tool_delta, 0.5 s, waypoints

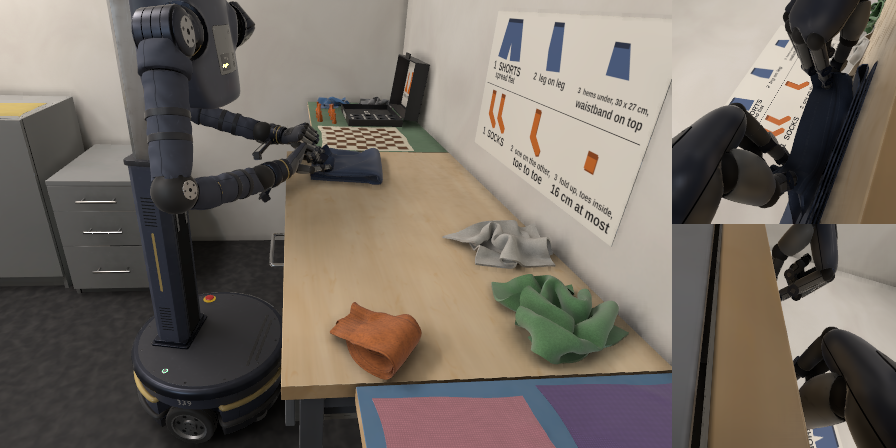R -12 436 1270, 96 19 20, -8 -47 88, 0, tips 12 37 125, 17 52 126, 6 45 63, -10 43 56, -22 42 51. L -35 436 1404, 88 48 -7, -33 69 65, 0, tips 12 -38 124, 17 -53 126, 7 -45 63, -10 -43 56, -22 -41 51. Base. Camera 624, 2 45 89, 100 -4 0

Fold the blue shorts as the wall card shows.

R493501499501500500500t503496499i499506499m500498507r500499504l501499503 L499499500500500500500t507470486i506533483m500500501r500500500l501501501 B499500500
